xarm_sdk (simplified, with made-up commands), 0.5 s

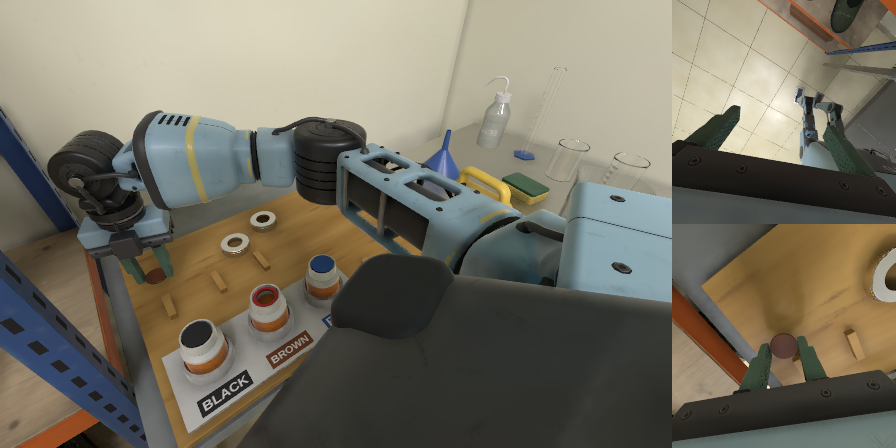R 602 -194 48, -1 0 -100, -59 -80 1, 35. L 261 345 294, 0 0 -100, 0 -100 0, 110. Base. Head -56 40. Camera 142 -71 454, 43 -64 -64, -83 -55 0
right.set_servo_cartesian([602.4, -194.5, 48.4, 179.6, 0.2, -36.5])
right.set_gripper_position(268)
left.set_servo_cartesian([261.4, 344.7, 294.0, -180.0, 0.0, 0.0])
left.set_gripper_position(850)
base.move(0.0, 0.0, 0.0)
head.move(-56.3, 39.7)

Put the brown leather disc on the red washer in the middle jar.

right.set_servo_cartesian([498.8, -218.2, 100.7, 179.5, 0.3, -36.4])
right.set_gripper_position(237)
left.set_servo_cartesian([261.0, 344.5, 294.1, -180.0, 0.0, 0.0])
base.move(-0.1, 0.0, 0.0)
